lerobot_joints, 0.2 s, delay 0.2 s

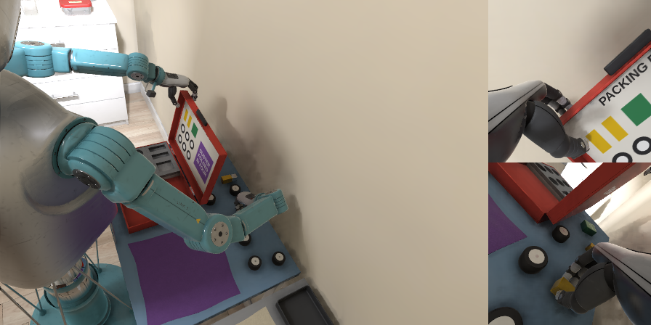R joints 13 41 3 57 80 -72 -89, 388 -473 29, 0 0 -100, 58 81 0, 16, tips 16 32 123, 21 63 124, 4 63 125. L joints 76 2 -84 62 46 -36 33, 602 -123 265, 23 -20 -95, -71 63 -30, 50, tips 15 -14 124, 21 -79 125, 4 -79 125. Torso joints 411. Base. Camera -271 -560 986, 68 13 -72, 34 -93 16
{"right_j1.pos": 12.6, "right_j2.pos": 41.3, "right_j3.pos": 3.2, "right_j4.pos": 56.6, "right_j5.pos": 79.7, "right_j6.pos": -72.0, "right_j7.pos": -89.5, "right_grip.pos": 17, "right_thumb_x.pos": 15.7, "right_thumb_y.pos": 31.6, "right_thumb_z.pos": 123.4, "right_index_x.pos": 20.6, "right_index_y.pos": 62.8, "right_index_z.pos": 124.5, "right_middle_x.pos": 3.8, "right_middle_y.pos": 62.7, "right_middle_z.pos": 124.8, "left_j1.pos": 76.0, "left_j2.pos": 1.5, "left_j3.pos": -84.0, "left_j4.pos": 62.0, "left_j5.pos": 45.8, "left_j6.pos": -36.4, "left_j7.pos": 32.6, "left_grip.pos": 52, "left_thumb_x.pos": 15.2, "left_thumb_y.pos": -14.4, "left_thumb_z.pos": 124.4, "left_index_x.pos": 21.1, "left_index_y.pos": -79.3, "left_index_z.pos": 125.4, "left_middle_x.pos": 4.1, "left_middle_y.pos": -79.4, "left_middle_z.pos": 125.1, "t1.pos": 411.3, "forward.pos": 0.0, "left.pos": 0.0, "turn_left.pos": 0.0}

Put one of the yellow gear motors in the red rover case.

{"right_j1.pos": -3.4, "right_j2.pos": 45.2, "right_j3.pos": 10.8, "right_j4.pos": 81.7, "right_j5.pos": 82.9, "right_j6.pos": -74.2, "right_j7.pos": -75.6, "right_grip.pos": 2, "right_thumb_x.pos": 16.7, "right_thumb_y.pos": 49.8, "right_thumb_z.pos": 117.2, "right_index_x.pos": 20.5, "right_index_y.pos": 51.1, "right_index_z.pos": 121.0, "right_middle_x.pos": 4.7, "right_middle_y.pos": 54.9, "right_middle_z.pos": 122.3, "left_j1.pos": 76.0, "left_j2.pos": 1.6, "left_j3.pos": -84.0, "left_j4.pos": 62.1, "left_j5.pos": 45.8, "left_j6.pos": -36.4, "left_j7.pos": 32.7, "left_grip.pos": 52, "left_thumb_x.pos": 15.4, "left_thumb_y.pos": -14.1, "left_thumb_z.pos": 124.4, "left_index_x.pos": 21.0, "left_index_y.pos": -78.7, "left_index_z.pos": 125.5, "left_middle_x.pos": 4.2, "left_middle_y.pos": -79.3, "left_middle_z.pos": 125.1, "t1.pos": 411.3, "forward.pos": 0.1, "left.pos": 0.1, "turn_left.pos": 0.0}
